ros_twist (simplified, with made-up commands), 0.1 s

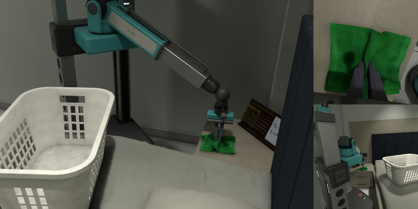R 596 388 481, 1 0 -100, -60 -80 -1, 9. Camera 1757 -582 1457, -79 41 -46, 46 89 1

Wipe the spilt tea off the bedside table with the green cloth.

twist: {linear: {x: -0.085, y: 0.046, z: 0.001}, angular: {x: 0.00, y: 0.00, z: 0.00}}
gripper: {position: 0.004}
